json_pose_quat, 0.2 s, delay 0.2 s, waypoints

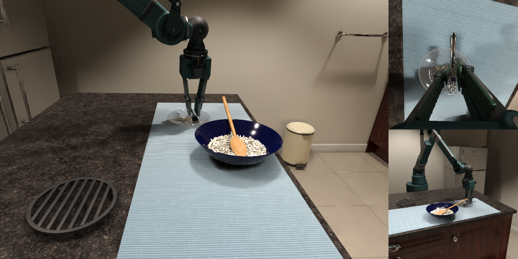R 827 -419 43, 5 6 -100, 82 -58 0, 21. Camera 96 -1080 394, 68 61 -41, 67 -74 2
{"arm": {"position": [0.827, -0.419, 0.043], "rotation": [0.018, -0.887, -0.460, -0.035], "gripper": 0.021}}

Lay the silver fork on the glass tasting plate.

{"arm": {"position": [0.824, -0.416, 0.094], "rotation": [0.017, -0.887, -0.460, -0.033], "gripper": 0.031}}
